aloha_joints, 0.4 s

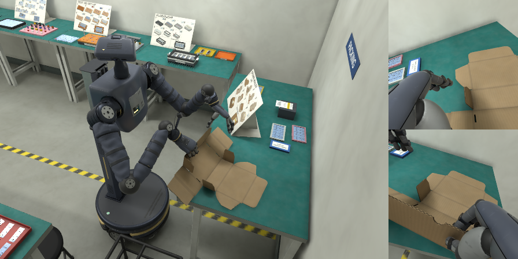R joints 43 31 -57 132 24 -94 86, 447 -31 927, 5 37 -93, 99 -12 0, 0, tips 15 43 122, 17 55 124, 5 55 124, -12 53 122, -28 54 109. L joints 38 13 -16 116 25 -107 44, 549 122 990, 0 -35 -94, -99 -12 5, 96, tips 15 16 121, 21 -106 124, 4 -110 123, -12 -111 119, -29 -109 99. Torso joints 673. Base. Camera 773 -1026 1956, -23 73 -65, 94 34 5
[0.656, 0.231, -0.278, 2.019, 0.441, -1.865, 0.762, 1.00, 0.015, 0.016, 0.121, 0.021, -0.106, 0.124, 0.004, -0.110, 0.123, -0.012, -0.111, 0.119, -0.029, -0.109, 0.099, 0.754, 0.532, -0.999, 2.303, 0.420, -1.646, 1.504, 0.00, 0.015, 0.043, 0.122, 0.017, 0.055, 0.124, 0.005, 0.055, 0.124, -0.012, 0.053, 0.122, -0.028, 0.054, 0.109, 0.673, 0.000, 0.000, 0.000]

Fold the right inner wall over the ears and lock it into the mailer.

[0.655, 0.231, -0.279, 2.019, 0.440, -1.864, 0.762, 1.00, 0.015, 0.016, 0.121, 0.021, -0.109, 0.122, 0.004, -0.110, 0.123, -0.012, -0.110, 0.119, -0.029, -0.109, 0.099, 0.695, 0.588, -1.053, 2.327, 0.368, -1.559, 1.508, 0.00, 0.019, 0.068, 0.108, 0.020, 0.036, 0.116, 0.005, 0.048, 0.120, -0.011, 0.049, 0.120, -0.028, 0.054, 0.109, 0.673, 0.000, 0.000, 0.000]
